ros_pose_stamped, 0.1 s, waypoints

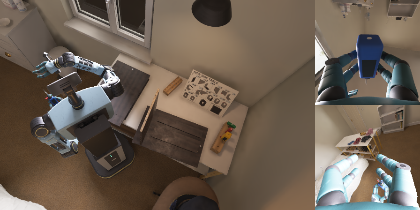R 423 109 1299, 34 87 -36, 77 -48 -42, 40, tips 19 -28 131, 19 28 131, -19 28 131, -19 -28 131. L 409 156 951, 93 25 26, -26 97 -2, 34, tips 18 27 131, 19 -24 129, -19 -24 130, -19 26 132. Base. Camera -529 -31 2448, 29 -29 -91, -56 -82 8
right_pose: {position: {x: 0.4226, y: 0.1087, z: 1.2986}, orientation: {x: -0.771, y: -0.294, z: -0.379, w: 0.419}}
right_gripper: {position: 0.0400}
right_thumb: {thumb_x: 0.0187, thumb_y: -0.0284, thumb_z: 0.1308}
right_index: {index_x: 0.0186, index_y: 0.0278, index_z: 0.1311}
right_middle: {middle_x: -0.0186, middle_y: 0.0284, middle_z: 0.1308}
right_ring: {ring_x: -0.0186, ring_y: -0.0282, ring_z: 0.1309}
left_pose: {position: {x: 0.4092, y: 0.1562, z: 0.9514}, orientation: {x: -0.086, y: 0.603, z: 0.097, w: 0.787}}
left_gripper: {position: 0.0341}
left_thumb: {thumb_x: 0.0184, thumb_y: 0.0266, thumb_z: 0.1307}
left_index: {index_x: 0.0186, index_y: -0.0237, index_z: 0.1293}
left_middle: {middle_x: -0.0186, middle_y: -0.0242, middle_z: 0.1296}
left_ring: {ring_x: -0.0186, ring_y: 0.0262, ring_z: 0.1316}
base: {forward: 0.0000, left: 0.0000, turn_left: 0.000}

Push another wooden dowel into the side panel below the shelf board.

right_pose: {position: {x: 0.4517, y: -0.0161, z: 1.1747}, orientation: {x: -0.844, y: -0.130, z: -0.301, w: 0.425}}
right_gripper: {position: 0.0407}
right_thumb: {thumb_x: 0.0187, thumb_y: -0.0283, thumb_z: 0.1309}
right_index: {index_x: 0.0186, index_y: 0.0287, index_z: 0.1309}
right_middle: {middle_x: -0.0186, middle_y: 0.0285, middle_z: 0.1308}
right_ring: {ring_x: -0.0186, ring_y: -0.0284, ring_z: 0.1309}
left_pose: {position: {x: 0.4084, y: 0.1562, z: 0.9524}, orientation: {x: -0.087, y: 0.602, z: 0.099, w: 0.787}}
left_gripper: {position: 0.0201}
left_thumb: {thumb_x: 0.0184, thumb_y: -0.0144, thumb_z: 0.1086}
left_index: {index_x: 0.0196, index_y: 0.0282, index_z: 0.0853}
left_middle: {middle_x: -0.0176, middle_y: 0.0277, middle_z: 0.0856}
left_ring: {ring_x: -0.0176, ring_y: -0.0288, ring_z: 0.0896}
base: {forward: 0.0003, left: -0.0006, turn_left: 0.000}
